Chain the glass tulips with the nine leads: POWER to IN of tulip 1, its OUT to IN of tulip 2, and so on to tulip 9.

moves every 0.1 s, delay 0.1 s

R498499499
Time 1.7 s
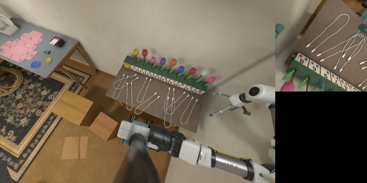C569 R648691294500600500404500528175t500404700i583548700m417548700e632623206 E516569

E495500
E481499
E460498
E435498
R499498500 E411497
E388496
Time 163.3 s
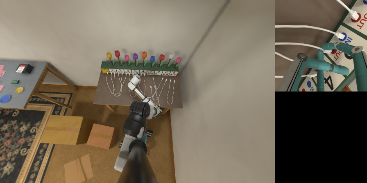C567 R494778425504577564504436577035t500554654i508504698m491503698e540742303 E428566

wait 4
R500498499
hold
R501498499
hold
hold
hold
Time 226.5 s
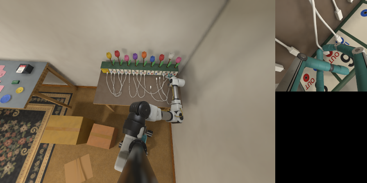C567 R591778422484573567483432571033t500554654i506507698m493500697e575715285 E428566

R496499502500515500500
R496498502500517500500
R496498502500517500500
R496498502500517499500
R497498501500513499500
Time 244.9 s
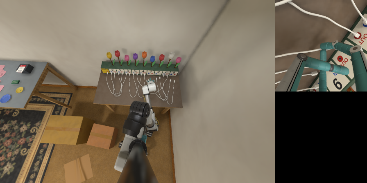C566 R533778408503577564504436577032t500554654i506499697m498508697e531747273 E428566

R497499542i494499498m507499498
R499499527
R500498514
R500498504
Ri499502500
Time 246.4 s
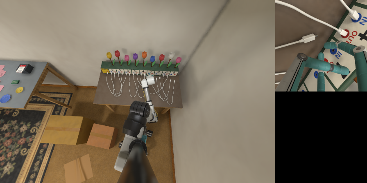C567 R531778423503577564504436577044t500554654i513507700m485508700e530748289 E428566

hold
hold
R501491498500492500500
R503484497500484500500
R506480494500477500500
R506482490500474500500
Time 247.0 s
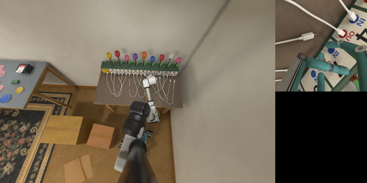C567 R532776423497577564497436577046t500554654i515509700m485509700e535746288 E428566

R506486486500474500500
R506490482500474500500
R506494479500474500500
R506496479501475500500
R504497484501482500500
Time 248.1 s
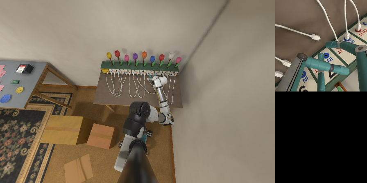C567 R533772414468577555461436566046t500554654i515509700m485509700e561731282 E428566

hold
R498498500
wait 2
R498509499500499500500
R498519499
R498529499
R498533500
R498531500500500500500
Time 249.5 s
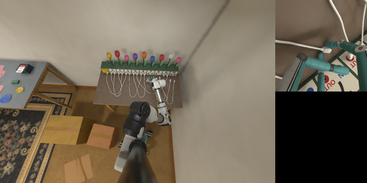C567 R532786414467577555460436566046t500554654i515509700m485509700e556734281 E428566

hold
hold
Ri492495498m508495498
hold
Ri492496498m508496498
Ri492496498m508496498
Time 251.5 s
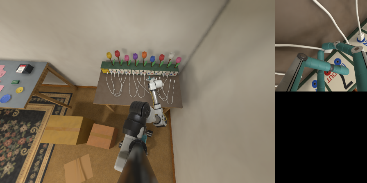C567 R532782414480577561477436573035t500554654i508504698m491504698e548739279 E428566

R492487507500527499500
R492492512500525499500
R494496520500518499500
R497499525500511500500
R499499521
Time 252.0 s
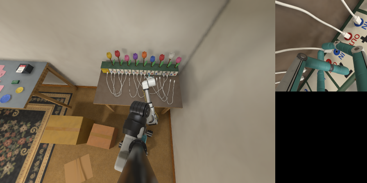C567 R531778419501577564502436577035t500554654i508503698m491504698e531748284 E428566

R500499512
hold
hold
hold
hold
hold
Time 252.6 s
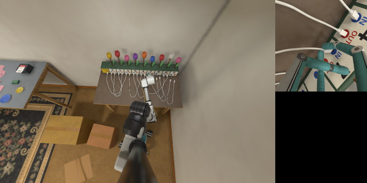C567 R531778424503577564504436577035t500554654i508503698m491504698e528748289 E428566

R500499499
hold
R501499499
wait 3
R499498499
R499497499
R499497500
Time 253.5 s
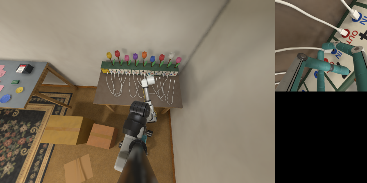C567 R532778423503577564504436577035t500554654i508503698m491504698e528748289 E428566

R500498501
R500499502
R500499503
hold
R499498503
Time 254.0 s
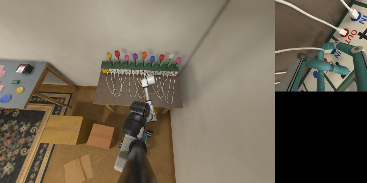C567 R532778424503577564504436577035t500554654i508503698m491504698e529748290 E428566

hold
R499499503500499499500
R499498506
R499497510
R500496513
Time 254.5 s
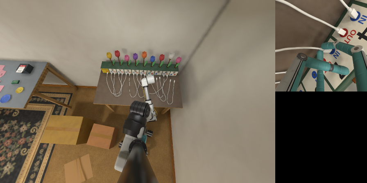C567 R532778426503577563503436577034t500554654i508501698m491502698e529748292 E428566

R500495514
R500495515
R500496516i490505498m511505498
R500497513m510506498
R500497509i490509499m508510500
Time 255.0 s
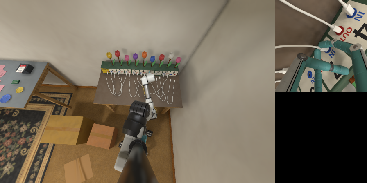C566 R532777431503578563503437578037t500554654i509494696m492494696e530747298 E428566

R499499497i490512500m507512501
R498502486i491513501m507513502
R499502485
hold
R499499495501500500500i491502498m508502499
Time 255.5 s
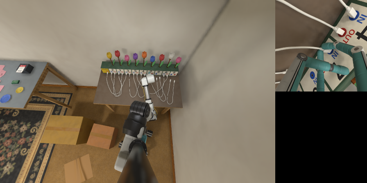C566 R532778427503577563503437577035t500554654i508504699m491504699e529748294 E428566

R499498497i490499497m508500498
Rm508499497
Ri490497496m509497496
Ri490496496m510497496
Ri507504500m493504500
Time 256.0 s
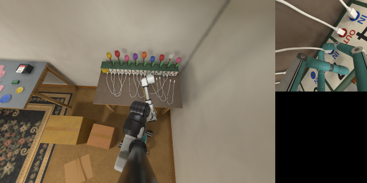C567 R531778426503577564503436577036t500554654i508505699m491505699e529748291 E428566

Ri513508500m487508500
Ri513508500m486509500
Ri506503500m494503500
Ri498498500m503498500
Ri495497501m506496501
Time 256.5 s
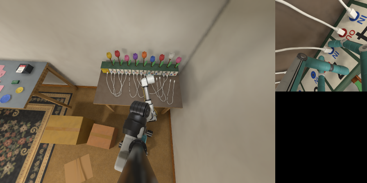C567 R531778426503577564503436577055t500554654i520513699m479513699e529748291 E428566

Ri496497501
Rm502498500
hold
hold
R504487495500501500500
R511477490500503500500
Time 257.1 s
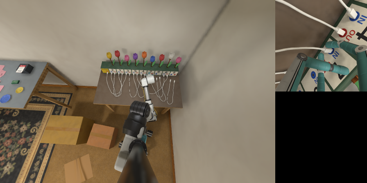C567 R531778426503577564503436577046t500554654i515509700m485508700e529748291 E428566

R530476485500504500500
R550484483500505500500
R565493483500506500500
R571497483501506500500
R572499483501506500500e524490488
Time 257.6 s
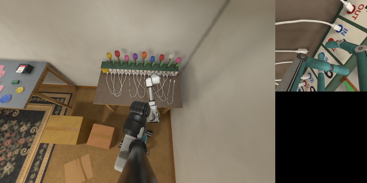C567 R545772421506577564507436577046t500554654i515509700m485508700e535746289 E428566

R573498483501506500500
R573498483500506500500
R573498483500507500500
R573499483500507500500
R571498483500506500500
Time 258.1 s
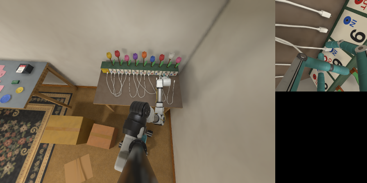C567 R575772415511577563514436575046t500554654i515509700m485508700e545741283 E428566

R564498485500505499500
R553498488500504499500
R533498492
R517498495500502500500
hold
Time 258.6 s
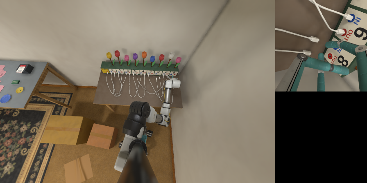C567 R600772410515577562519436574046t500554654i515509700m485508700e554736281 E428566

hold
hold
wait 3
R497498500
hold
hold
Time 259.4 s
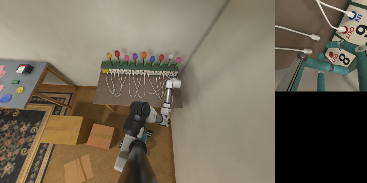C567 R601772409516577562520436574046t500554654i515509700m485508700e554735281 E428566

hold
hold
R499509500
R499519500501500499500
R499529499501499499500
R499532499e488508503
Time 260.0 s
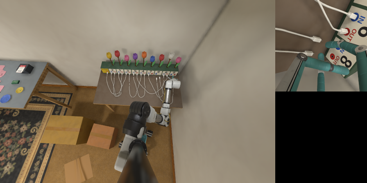C567 R601775410516577562519436574046t500554654i515509700m485508700e553736281 E428566

R499531498
R498527499
R498518499
hold
hold
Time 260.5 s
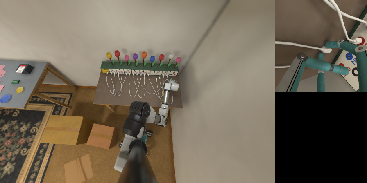C567 R600786410515576563518435574046t500554654i515509700m485508700e549738281 E428566

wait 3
R500498499
hold
hold
Ri492495498m508496498
hold
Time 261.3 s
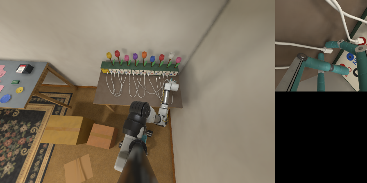C567 R601787410516576563518435574046t500554654i515509700m485508699e549739281 E428566

Ri492495498m508496498
Ri492495498m507496499
Ri492495497m507496498
Ri491495497m508496498
Ri490496496m510496496
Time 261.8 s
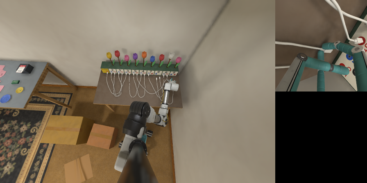C567 R601786410516576563518435574035t500554654i508504698m491504698e549739281 E428566

hold
Ri489497496m511497496
Ri489498496m511498496
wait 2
R499487500499499500500
R498473501499498500500
R493459504500497500500
R484456505500495500500
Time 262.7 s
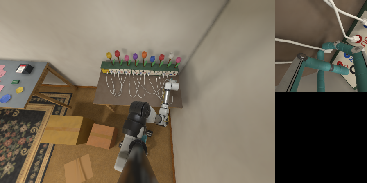C567 R601784410515576563518436574035t500554654i509504698m492504698e551738281 E428566

R466465506500495500500
R449479507500494500500
R435491508500494500500
R431496508500494500500e475516505
R429498507500495500500
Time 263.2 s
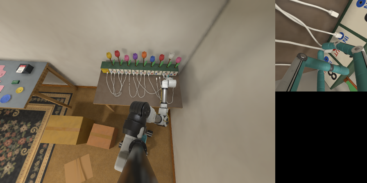C567 R584772413510577564512436576035t500554654i509504698m492504698e551737281 E428566

R429498507500495500500
R429498507500495500500
R430499508500494500500
R433502510500494500500
R439506513500494500500
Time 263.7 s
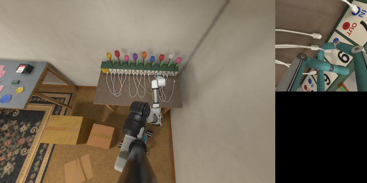C567 R556772416506577564506436576035t500554654i509504698m492504698e540744282 E428566

R456513517
R475519520
R490517515
hold
hold
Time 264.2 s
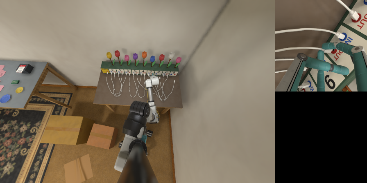C567 R543777422503577564503436577035t500554654i509504698m492504698e533747287 E428566

R499499500
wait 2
R500498500
R501497501
hold
R501498502
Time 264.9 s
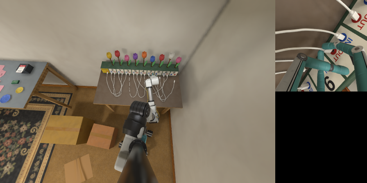C567 R542778423503577564503436577035t500554654i509504698m492504698e533747288 E428566

R500499502
R499499503
R499498503
R499498503
R499498503500501500500
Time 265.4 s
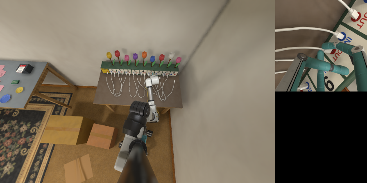C567 R543778424503577564503436577035t500554654i509503698m492503698e533746289 E428566

R499499503
R499498506
R500497510
R500496513
R500496515
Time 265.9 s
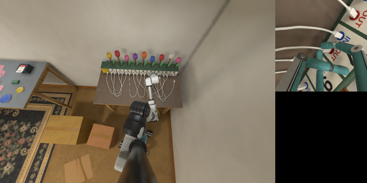C567 R543778426504577564504436577034t500554654i508501697m491501697e533746292 E428566

R500496516i490504498m511504498
R500496517i491507499m510507499
R500497514m510508499
R500497509i490510500m508511501
R499500497i488508499m511509499
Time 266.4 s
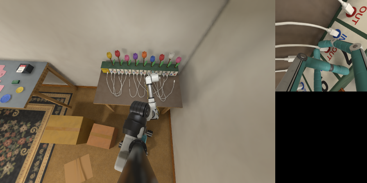C566 R543777431504578563504437577038t500554654i509493695m492493695e534746298 E428566

R499502487
R499503486
R499501489
hold
hold
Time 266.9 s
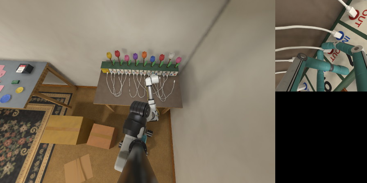C567 R543778427504577564504436577035t500554654i509503698m492503698e533746292 E428566

Ri488498496m512498496
hold
hold
Ri507504500m493504500
Ri512507500m488507500
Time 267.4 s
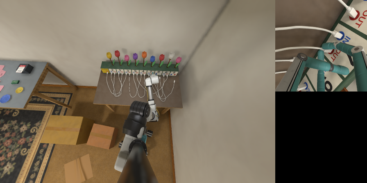C567 R542778426504577564504436577035t500554654i509504699m492504699e533746291 E428566

Ri513507499m487507499
Ri506503501m494503501
Ri498499501m502499501
Ri495498501m504498501
hold
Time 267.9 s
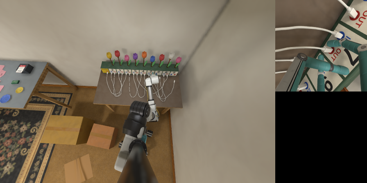C567 R542778426504577564504436577050t500554654i518510699m482510699e533746291 E428566

Rm502499500
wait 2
R501489495500501500500
R506479490500502500500
R523478485500503500500
R541484483500504500500
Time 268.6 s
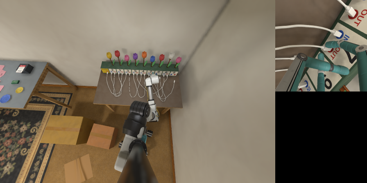C567 R543775425504577564504436577046t500554654i515509699m485508699e533746290 E428566

R555492482500505500500
R562496482500505500500
R564498482500505500500
R565498482500505500500
R565498483500505500500
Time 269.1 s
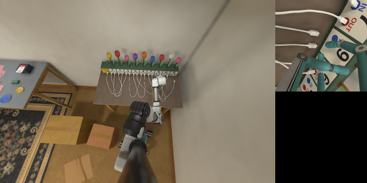C567 R561772419508577563509436576046t500554654i515509699m485508699e542743285 E428566

R565498483500505500500e522487494
R565498483501505500500e521487495
R564498483501505500500e521486496
R564498482500505499500e522485497
R563498483500505499500e522485500
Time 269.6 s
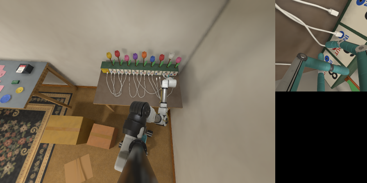C567 R590772412512577563515436575046t500554654i515509699m485508699e551737281 E428566

R556498485500504499500
R545498488500504500500
R528498492
hold
R504498498
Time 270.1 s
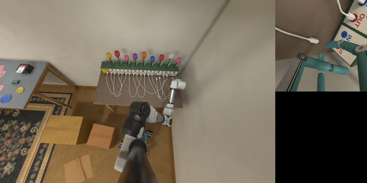C567 R612772407515577562519436574046t500554654i515509699m485508699e558732281 E428566

hold
hold
hold
R498509499
R498519499
R498529499500499499500
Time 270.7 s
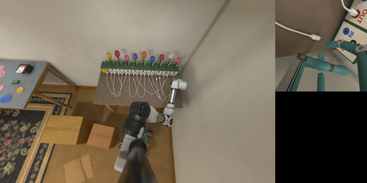C567 R613772406516577562519436574046t500554654i515509699m485508699e559732281 E428566

R498531500
R499530500
R499526500
R499517499
hold
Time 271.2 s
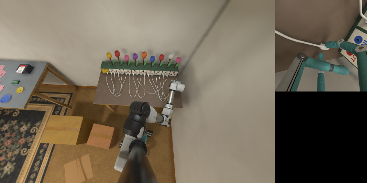C567 R613784406516577562518436574046t500554654i515509699m485508699e556734281 E428566

hold
hold
hold
Ri493496499m507496499
hold
Ri493496499m507496499
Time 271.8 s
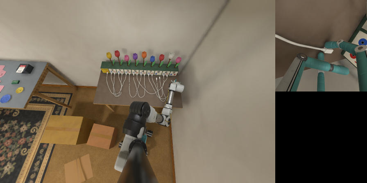C567 R613787406516577562518436574042t500554654i512507699m488507699e555735281 E428566

Ri493496498m508496498
Ri492495498m508496498
Ri492495497m509495497
Ri491495496m509495496
hold
Ri490496496m510496496
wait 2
R498487502500498501500
R495476506500495501500
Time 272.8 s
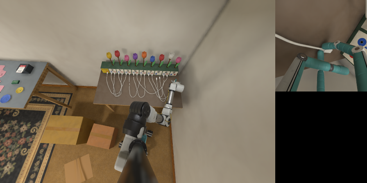C567 R613786407516576562518436574035t500554654i509504698m492503698e555735281 E428566

R486471516500489501500e516488512
R476477525500484500500
R475487533500485500500
R480494535500489500500
R488498526
